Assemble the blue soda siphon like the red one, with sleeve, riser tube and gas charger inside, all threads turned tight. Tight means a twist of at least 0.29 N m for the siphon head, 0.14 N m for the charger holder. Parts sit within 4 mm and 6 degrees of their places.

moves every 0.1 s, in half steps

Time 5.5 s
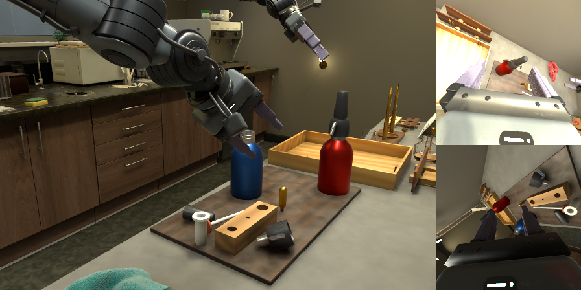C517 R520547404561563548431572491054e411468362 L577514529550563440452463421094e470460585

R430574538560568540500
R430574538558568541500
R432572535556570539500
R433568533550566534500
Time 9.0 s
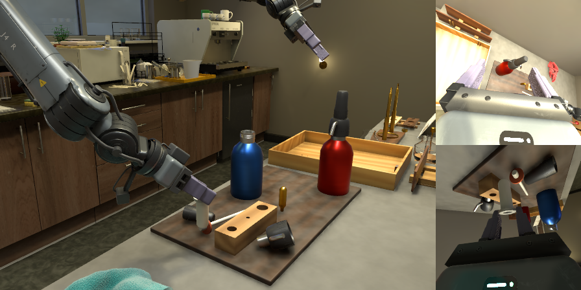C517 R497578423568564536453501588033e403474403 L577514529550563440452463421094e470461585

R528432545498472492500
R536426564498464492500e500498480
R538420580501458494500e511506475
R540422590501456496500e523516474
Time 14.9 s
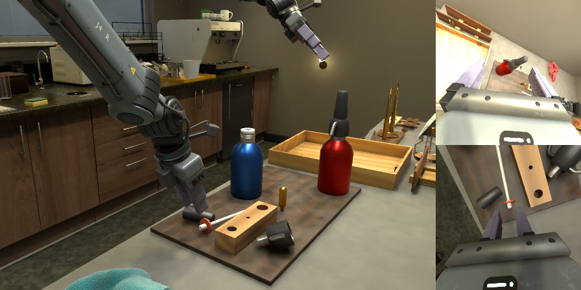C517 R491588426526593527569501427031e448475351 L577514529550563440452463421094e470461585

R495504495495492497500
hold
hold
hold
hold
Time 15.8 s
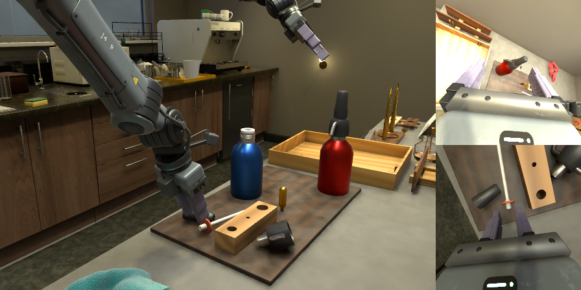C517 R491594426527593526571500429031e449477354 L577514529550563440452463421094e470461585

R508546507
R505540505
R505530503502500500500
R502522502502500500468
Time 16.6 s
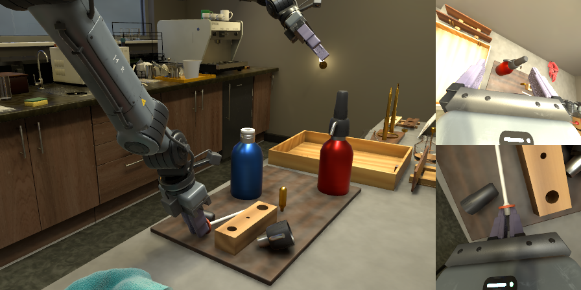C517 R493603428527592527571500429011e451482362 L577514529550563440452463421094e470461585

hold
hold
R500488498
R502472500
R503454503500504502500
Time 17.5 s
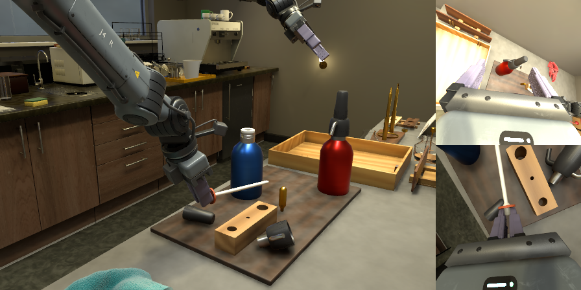C517 R496585433531590531554511416011e446478355 L577514529550563440452463421094e470461585

R529424559537562508500
R534416562541570511500
R534412564547576516500
R534414560551578520500
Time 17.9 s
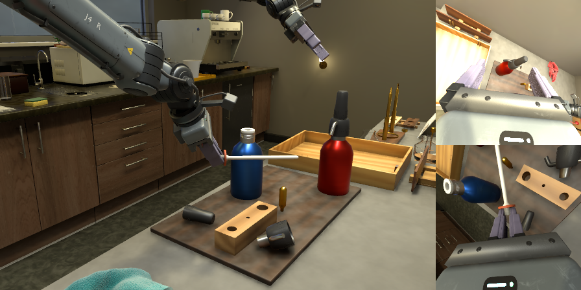C517 R503567447541582540501544410011e437478358 L577514529550563440452463421094e470461585

R533416558554576521500e440506544
R531418557554574523500
R530418555557572526500
R530418553559570528500
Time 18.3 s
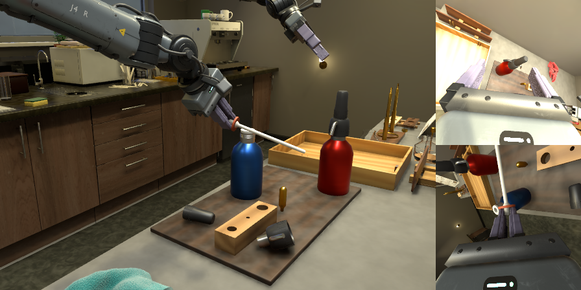C517 R510549459551572547449569450011e425479369 L577514529550563440452463421094e470461585

R530418551560566530500
R528418551562564531500
R528416551564562531500
R528416551566560533500e458494581
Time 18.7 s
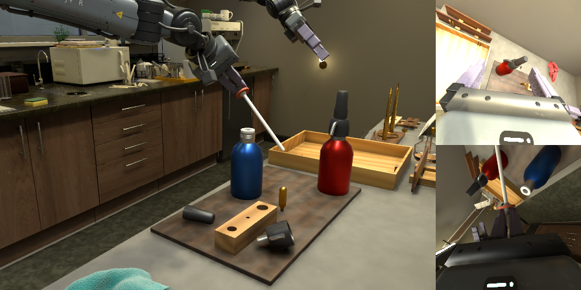C517 R516530470559561552423562515011e415480383 L577514529550563440452463421094e470461585

R528416551569556534500e463492584
R526422545566550533500e472492578
R523428540560542530500e478490570
R520440535551534526500
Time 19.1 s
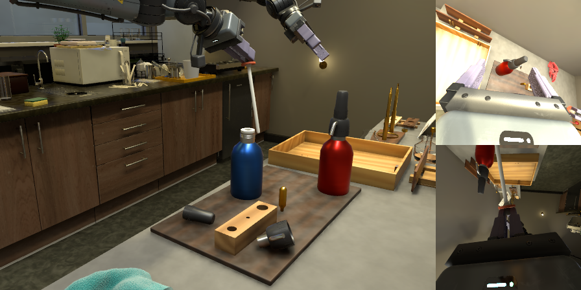C517 R521514480565551557427523564011e408478401 L577514529550563440452463421094e470461585

R514454528542526522500
R510474518530518516500
R506492511521512510500
R503508505511506506500
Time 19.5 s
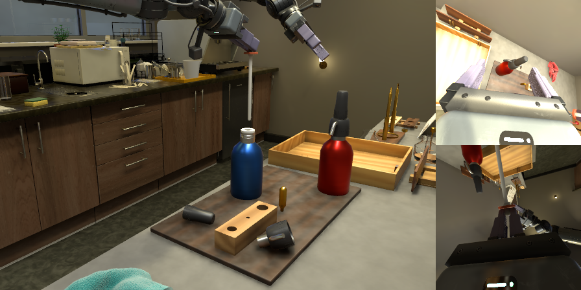C517 R523509484567546558434501575011e407476408 L577514529550563440452463421094e470461585

R500516502502502502500
R500512500
hold
hold
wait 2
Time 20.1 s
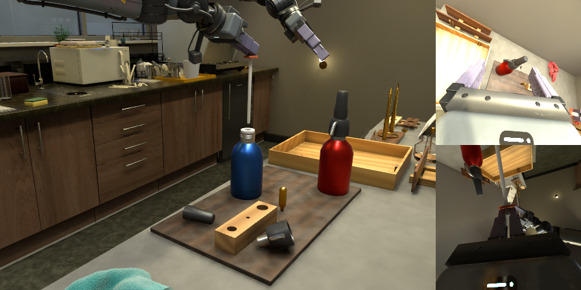C517 R523511484567546558435501576011e407477408 L577514529550563440452463421094e470461585

R498512500
R497524503
R498532502
R500540500
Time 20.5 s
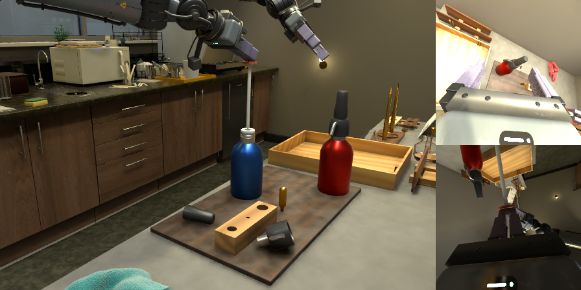C517 R523516484567546558435501576011e408477408 L577514529550563440452463421094e470461585

R500550500
R498562500
R500580500
R500594500e525516503
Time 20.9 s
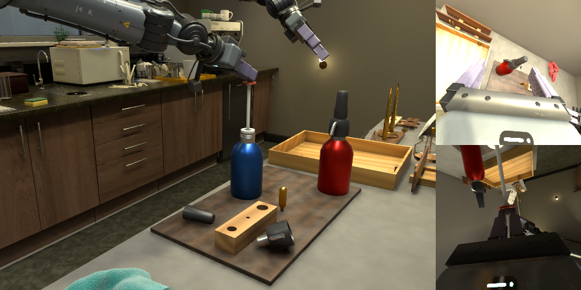C517 R523530484567546558435501576011e412480406 L577514529550563440452463421094e470461585

R500600500e530516506
R500596498e534518505
R500578498
R500560498498500502515
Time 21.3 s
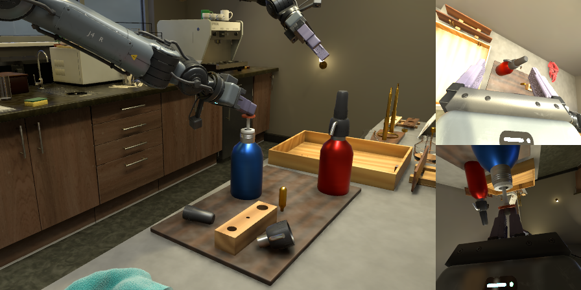C517 R523550484568546558435501576011e419483407 L577515529550563440452463421094e470461585

R500542500
R500528500500500500500
R498516500
hold
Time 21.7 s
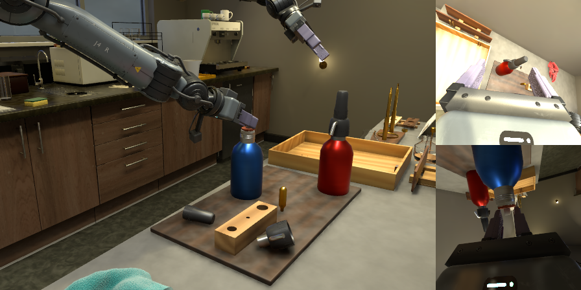C517 R523557484567546558435501576026e422485408 L577514529550563440452463421094e470461585

hold
hold
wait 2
R492492493
R484482485
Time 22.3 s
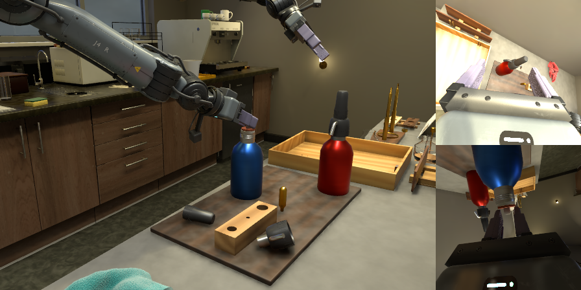C517 R522556484567546558435501576026e421485407 L577514529550563440452463421094e470461585

R474472475498498498500
R468466468495498497500
R478478466486496493500
R495496466474492485533
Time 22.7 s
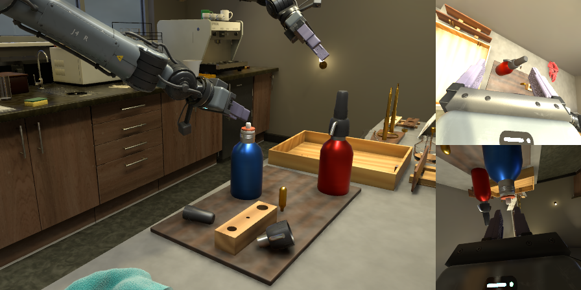C517 R517550477567548557433507574026e413481402 L577515529549563440452463421094e470461585

R509512459462486476500
R516524450450482470500
R520530440435476465500
R522534434424472461500
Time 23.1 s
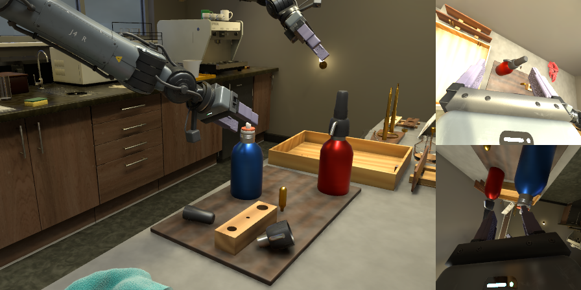C517 R520555467571552547430546554059e416482394 L577514529550563440452463421094e470461585

R523538427420470462500
R525538425417468467500
R525536425414466472500e530508471
R525534427415464476500
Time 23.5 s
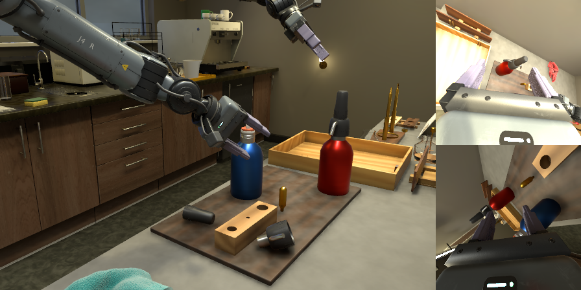C517 R525563450576558531441580496059e423484386 L577514529550563440452463421094e470461585

R521536428414464480500
R522536424413462484500
R520536424414460490500
R521534426415460494500
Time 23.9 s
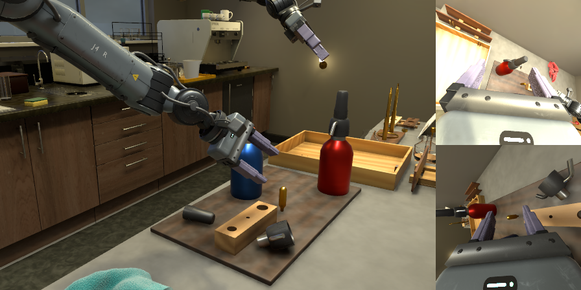C517 R530571434577563514461562432059e432486379 L577514529550563440452463421094e470461585

R520530430420462497500
R517528439429464501500
R513522448442470505500
R510516461456478504500
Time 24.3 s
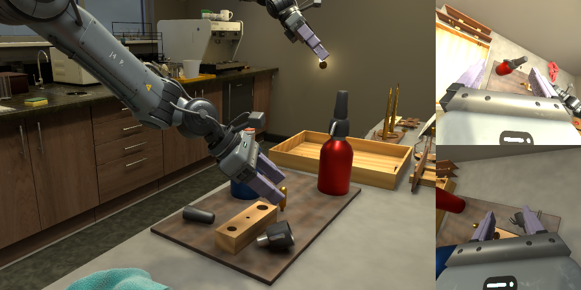C517 R534577420575566499485516402059e441486375 L577514529550563440452463421094e470461585

R507512474470486502500
R503508485482490504500
R501504494492496502500
hold
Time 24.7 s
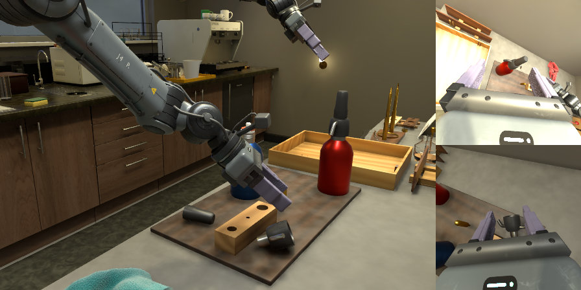C517 R535578416574567494492500400059e444487374 L577514529550563440452463421094e470461585

R498500502500500500500
hold
hold
hold
hold
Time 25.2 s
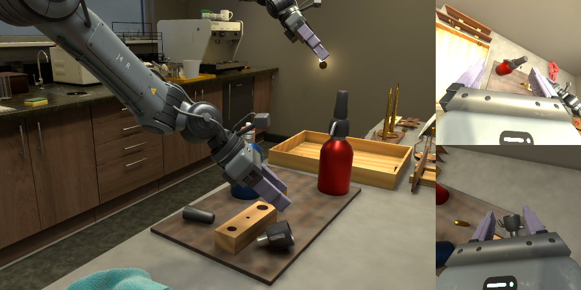C517 R534579416574567494492500400059e444487374 L577514529550563440452463421094e470461585

hold
R504510499
R506522499
R510538500500502500500
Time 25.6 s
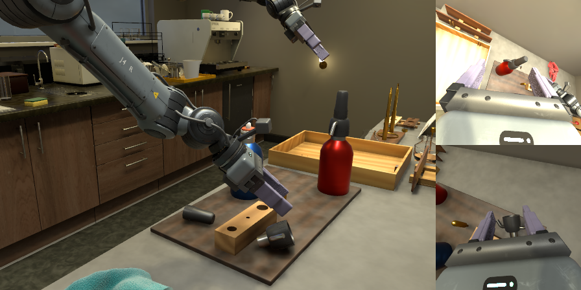C517 R535582416574567494492500400059e445487375 L577514529550563440452463421094e470461585

R512552499
R514552499
R512546497
R508540498
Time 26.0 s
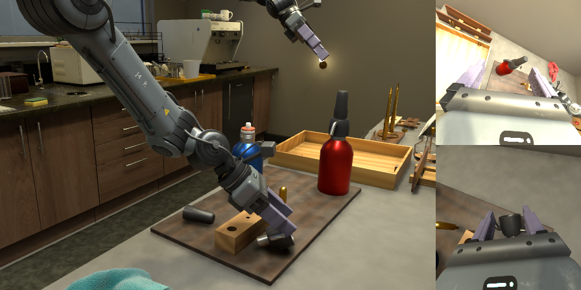C517 R538593416574567493492500400059e451490383 L577514529550563440452463421094e470461585

R508534500
R506526499
R504514499502500500460
R500508500500500502460
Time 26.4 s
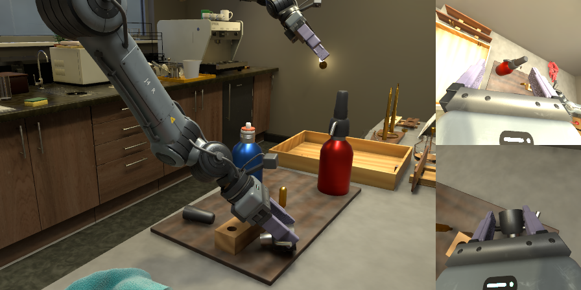C517 R539598415574567494492500400059e455491388 L577514529550563440452463421094e470461585

R500506502500500502460
hold
R498500500500500500460
R498500500500500500490
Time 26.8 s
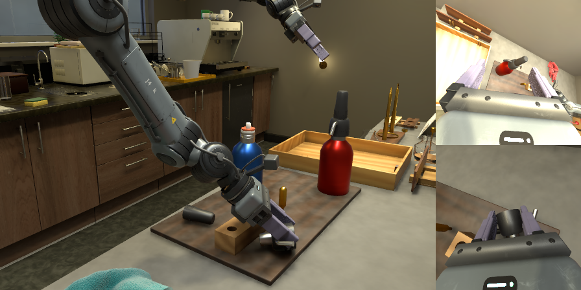C517 R539598416574567494492500400051e455491389 L577514529550563440452463421094e470461585

R500500500500500500490
R502500500500500500490
hold
hold
R500500500
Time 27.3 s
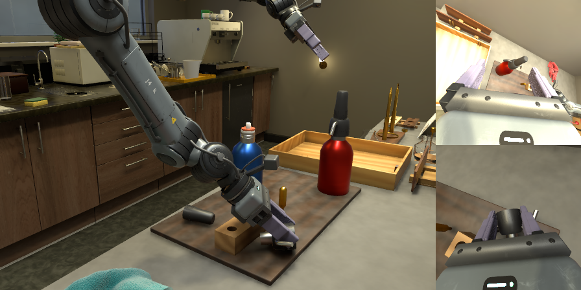C517 R539598416574567494492500400050e455491389 L577514529550563440452463421094e470461585

R500500500500500500490
R500500500500500500490
R500500500500500500490
hold
R500498500
R500486500
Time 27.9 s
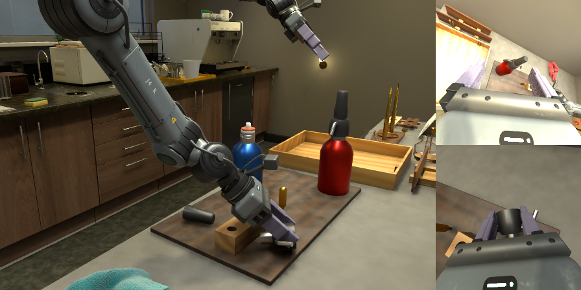C517 R539598416574567494492500400050e455491389 L577514529550563440452463421094e470461585

R500474500
R498456502498498498500
R497444507495494497500e471490459
R496446519493484495500e478490464
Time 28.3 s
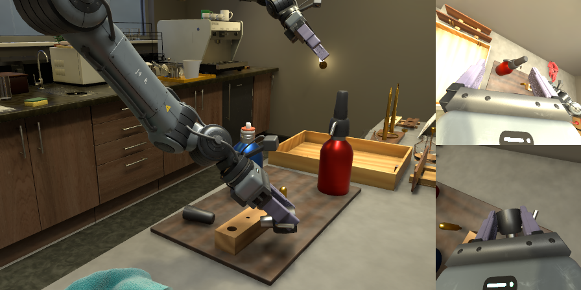C517 R539588417575566495495498400050e451489382 L577514529550563440452463421094e470461585

R493454534488472492500
R488456556487462486500
R477458573490456484500
R462470588502452483500
